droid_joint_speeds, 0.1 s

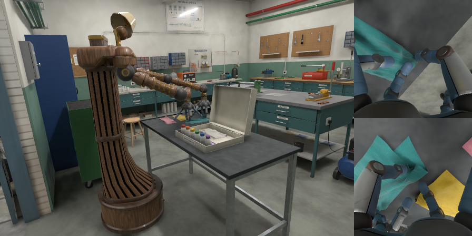R joints -3 63 -84 74 63 -88 -23, 622 212 28, 0 0 -100, -15 99 0, 41, tips 0 -31 179, 146 0 157, 0 30 179, -145 0 159. L joints 36 76 -101 70 80 -75 -49, 806 262 29, 0 0 -100, -8 100 0, 13, tips 0 19 176, 141 0 162, 0 -14 173, -141 0 162. Torso joints 363. Base. Camera 203 -1811 590, 14 96 -26, 99 -16 -5

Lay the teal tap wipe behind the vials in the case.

[-0.01, -0.02, -0.01, -0.03, -0.02, 0.02, -0.02, 0.79, 0.000, 0.000, 0.000, 0.000, 0.000, 0.000, 0.000, 0.000, 0.000, 0.000, 0.000, 0.000, -0.01, -0.02, 0.00, -0.03, -0.01, 0.02, -0.01, 0.83, 0.000, 0.000, 0.000, 0.000, 0.000, 0.000, 0.000, 0.000, 0.000, 0.000, 0.000, 0.000, 0.000, 0.000, 0.000, 0.00]
